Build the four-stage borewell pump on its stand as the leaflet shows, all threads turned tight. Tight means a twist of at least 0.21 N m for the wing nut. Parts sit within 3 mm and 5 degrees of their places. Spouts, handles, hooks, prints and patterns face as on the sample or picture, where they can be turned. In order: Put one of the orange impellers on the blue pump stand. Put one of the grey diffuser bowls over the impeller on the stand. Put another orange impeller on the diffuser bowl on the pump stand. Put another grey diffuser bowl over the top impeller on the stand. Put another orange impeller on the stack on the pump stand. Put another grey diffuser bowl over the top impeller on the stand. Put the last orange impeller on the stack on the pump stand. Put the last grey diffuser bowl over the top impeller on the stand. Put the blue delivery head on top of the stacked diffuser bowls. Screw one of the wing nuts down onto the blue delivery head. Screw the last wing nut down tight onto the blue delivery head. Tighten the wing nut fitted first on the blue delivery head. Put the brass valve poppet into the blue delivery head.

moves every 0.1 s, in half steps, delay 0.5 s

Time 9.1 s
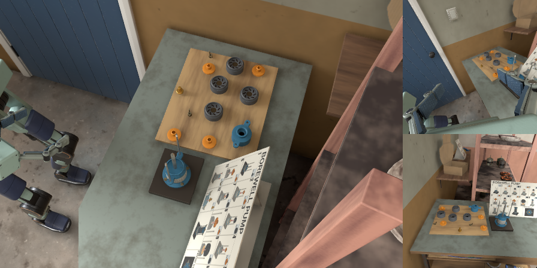C564 R393730371550541576583500445138e331638372

hold
B502502500
B508508500
B517515500
B525522500
B530528500
B533531500
B535532500
B534531500
B530528500
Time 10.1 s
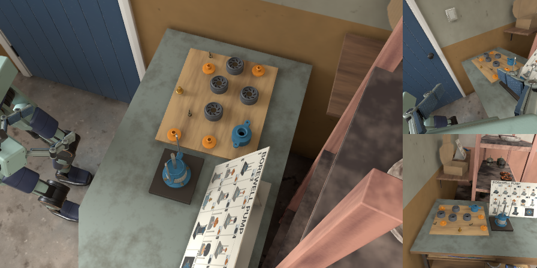C564 R399730374551541576583500445138e335638374

B525524500
B519518500
B511510500
hold
hold
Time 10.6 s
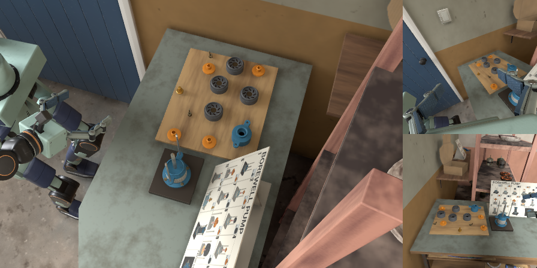C564 R421730386550541576583500445138e356638385

hold
hold
hold
R502502500494494499460
R506506501488486499460
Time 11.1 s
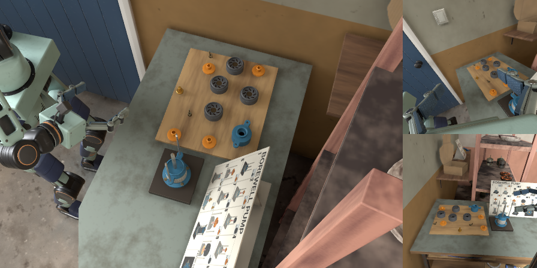C564 R430730390550541576583500445138e367638391

R512510503482478500460
R514514503473470500460
R517518504467460498460
R521522505464454497460
R523524506462450497460
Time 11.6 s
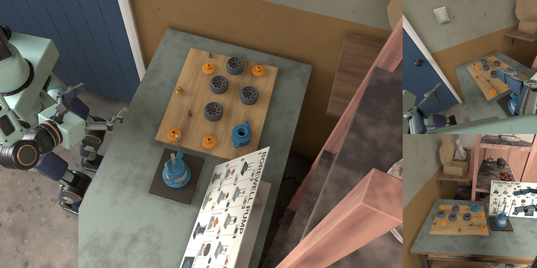C564 R430730390548543576585498447133e367638391

R525524506462448495468
R525524506464450495500
R526524504466450498500
R526524504466448498500
R526524504466446496500
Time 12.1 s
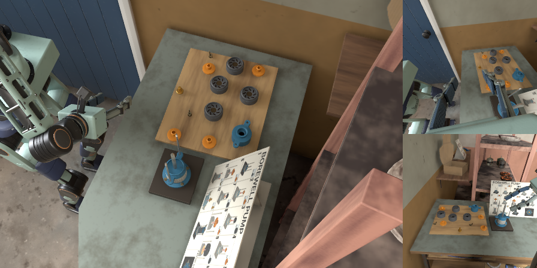C564 R434735391522564574598486483064e372638393

R528524505468446496500
R527526507469446499500
R528526505469444499500
R528526505469444501500
R528526505471444501500
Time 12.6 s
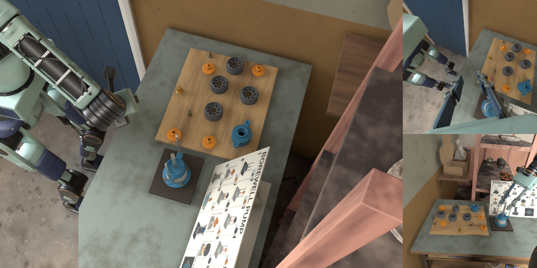C564 R440741392494583555594486531040e381640398

R530526505473444501500
R530524505474444504500
R530526503474444504500
R530526503474444504500
R530526505476442506500
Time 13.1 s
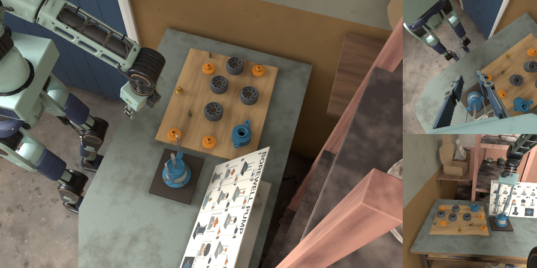C564 R449749393474595516560503580040e391643404

R532526506477442509500
R532526506477444511500
R532526504477444511500
R532526506476442513500
R532526506478442515500e524520527
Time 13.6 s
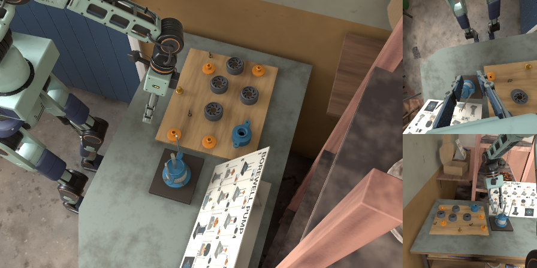C564 R457756394471593477509526596040e400646413

R532528506480444516500
R532528504480444516500
R534526504479442517500
R535526507481444518500
R535528507481444520500
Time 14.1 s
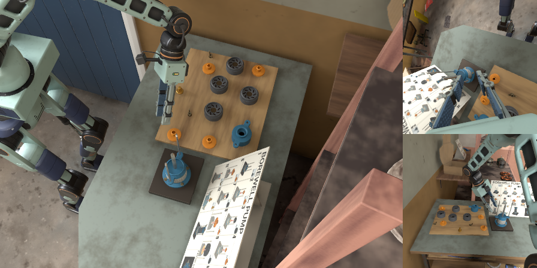C564 R466763396483582445455543578040e408652423

R535530507480444522500
R537528507480444522500
R537530507482444522500
R537530507482444522500
R539532510482444522500
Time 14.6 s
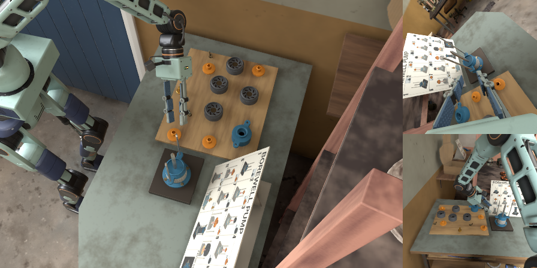C564 R476770397505568427416542534040e414658430

R541532510484446523500
R537530507484452521500
R531524508487458517500e510512494
R523520506491468512500
R516512502494478509500
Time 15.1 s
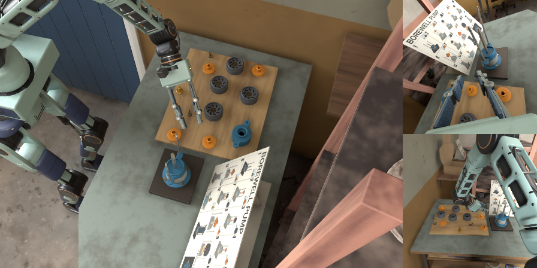C564 R486778399531559425405523479040e418663436

R510508502497486505500
R506504501499492504500
hold
hold
hold
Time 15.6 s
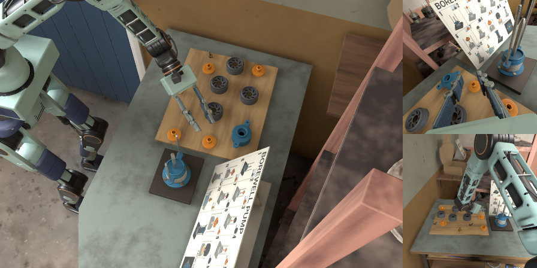C564 R494786401548557433418503443040e421668436

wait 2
R501512496
R504526491
R508546484
R511560480
R510564484
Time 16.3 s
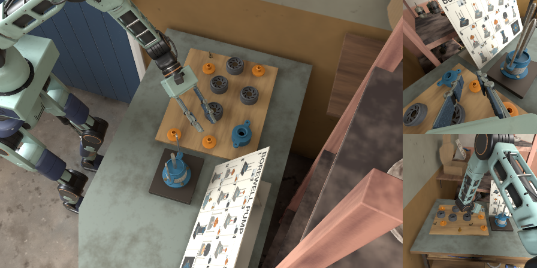C564 R496786401550557435421500439040e422668436

R507554489
R503536495
R500524498
hold
R500504502
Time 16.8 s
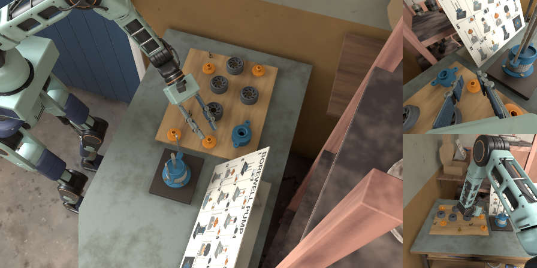C564 R497795398550557435421500439040e426675435

hold
R500500500500500500473
hold
hold
hold
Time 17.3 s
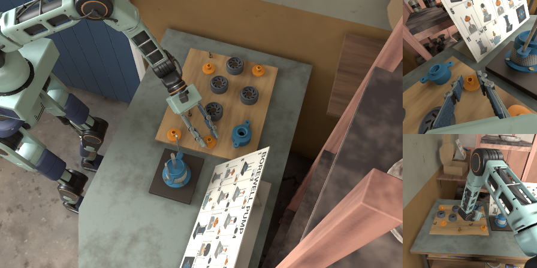C564 R498805396550557435421500439040e430683435

hold
hold
hold
R500500500500500500494
hold
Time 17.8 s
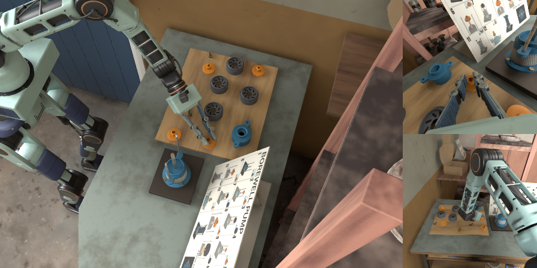C564 R498805396550557435421500439018e430683435

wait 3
R500488500500504500500
R500472500500510500500
R498450500500518500500
R497432497500526500500
R492414492500532500500
R489404487500534500500e477456486
R485400484500532500500e474454481
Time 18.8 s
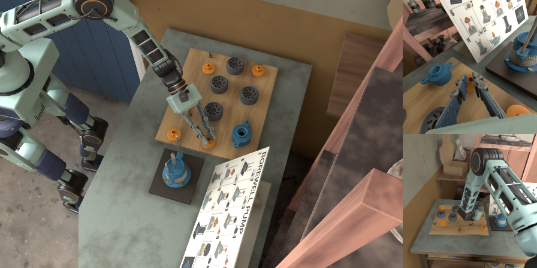C564 R498804396550557435420500439018e430683436

R484400482500528500500
R483398479498530501500
R483400477498532501500
R478406472500534500500
R472412464500536500500
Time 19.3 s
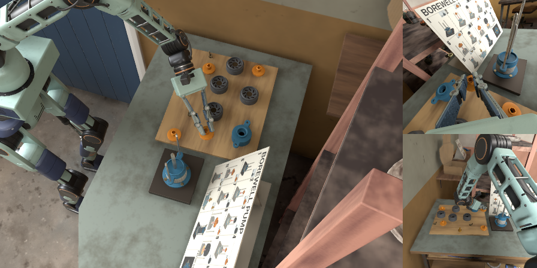C564 R496781395531558424407501463018e424672434

R462434453498536500500
R454458445498536501500
R447482433498534501500
R443496430500530500500
R452504443500524500500
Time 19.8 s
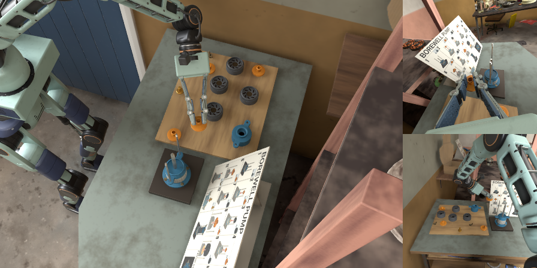C564 R490754388507558419400500492018e418662431

R465504458500518500500
R481504477500510500500
R491500487500506500500
hold
R498500500
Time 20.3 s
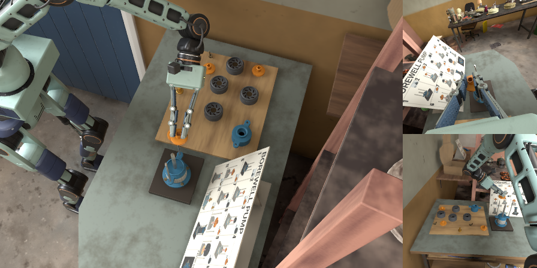C564 R477747372482557420403500523018e416660425

hold
R500500500
hold
hold
hold
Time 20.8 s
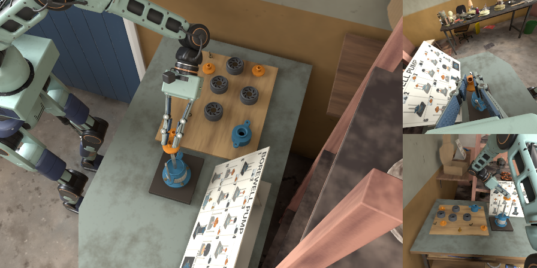C564 R473747367476558422405500530018e416660422

R500512500
R500528498
R499546498
R499554498e520528493
R500548498e518526492
R500538498500500500500
R500538502
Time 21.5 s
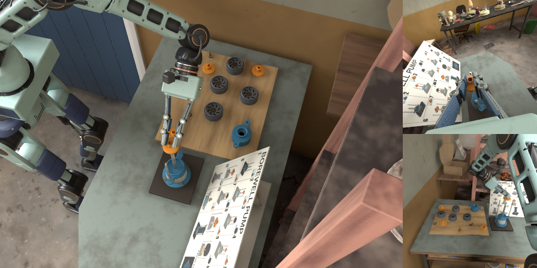C564 R473748367476558422405500530018e416660422

R500546502
R500552500
R500558498
R500560500
R500560500
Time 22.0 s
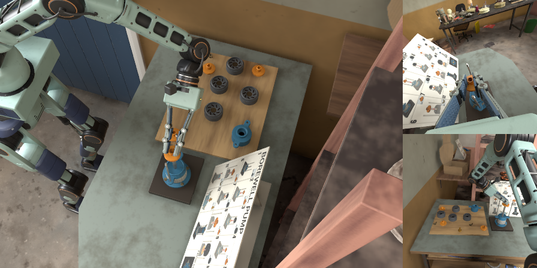C564 R473760367475557422405500530018e421666421

R500556500
R500550500
R500536500
R500522500
hold
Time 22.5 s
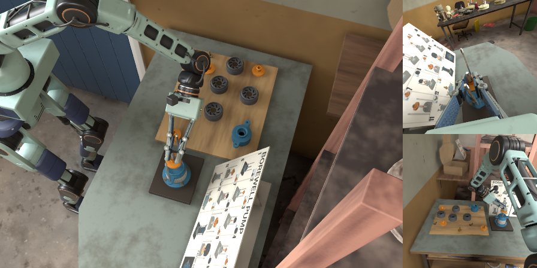C564 R473775367475557422405500530018e426675421

hold
R500502500500500500512
R500500500
hold
hold
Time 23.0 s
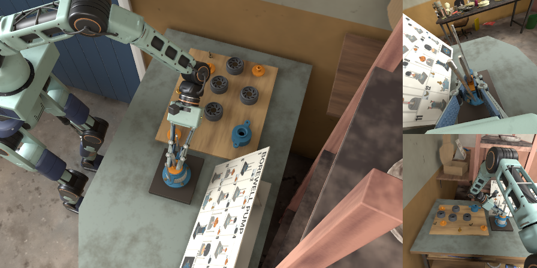C564 R473786367476557421405500530018e430682421

hold
hold
hold
hold
hold
R502498507500496500520
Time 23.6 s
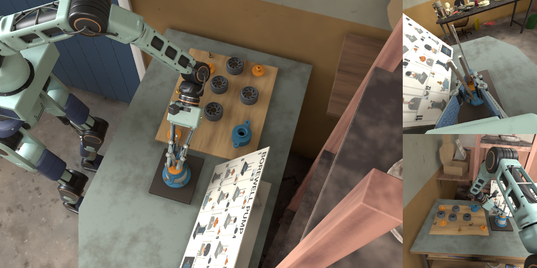C564 R473786367476557421405500530018e429682421

R504494517500490500500
R510490533500480500500
R516488545500472500500
R518484552500468500500
R519484556500466500500e481464526
R520486552500464500500
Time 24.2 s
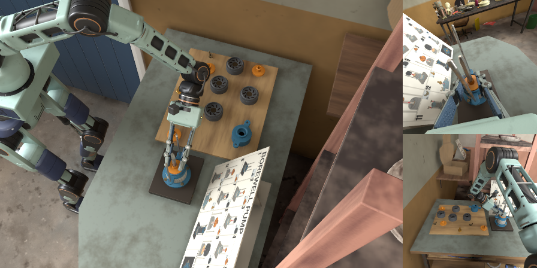C564 R473786367476557421404500530032e429682422

R519490548500464500535
R518496550500464500500
R521502555500464500500
R525508558500466500500
R528512563500464500500
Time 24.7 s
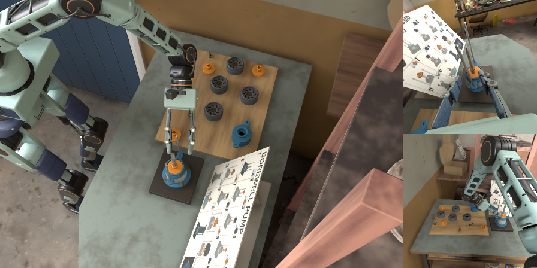C564 R477782379497557418400500503050e425673429

R527516564500464500500
R528518563500464500500
R528518561500464500500
R527516556500464500500
R525516558500464500500e500502506
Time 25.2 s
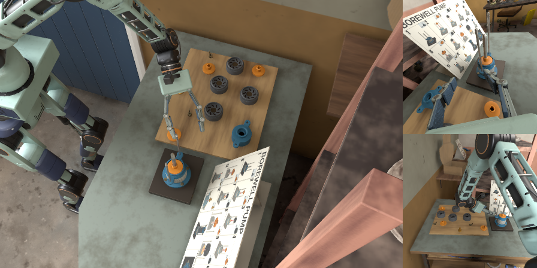C564 R482781392523557421404500473078e421667436

R525518558502464500500
R526518554502464500500
R524516551500466500500
R518512542500472500500
R513508532500480500500
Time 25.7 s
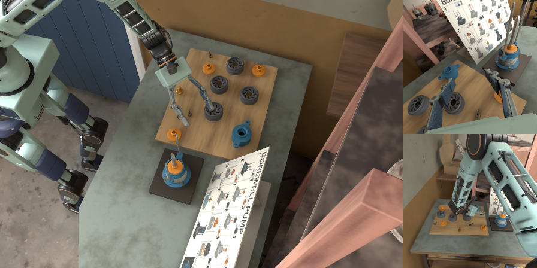C564 R491786410550557434421500439085e420667443

R508504518500488500500
R504502509500494498500
hold
hold
hold
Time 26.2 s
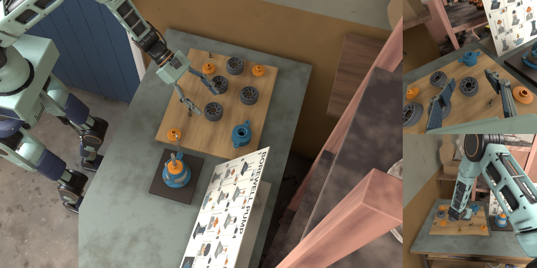C564 R497790424566557452441499419085e421669444

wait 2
R505510497
R508522494
R513538491
R515548489501500502500
R513550491
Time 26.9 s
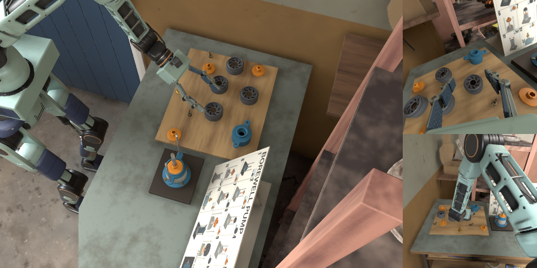C564 R498791427570557457448500414085e421669444

R508544494
R505532497
R502520499
R500510500
hold
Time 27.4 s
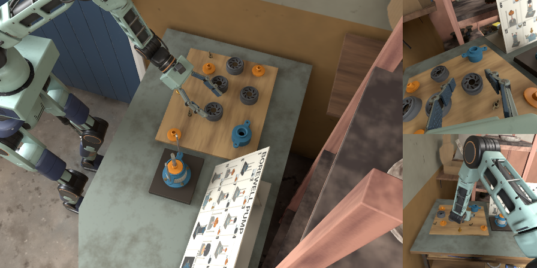C564 R501799425570557457448500415085e425676444

hold
R500500500500500500473
hold
hold
hold
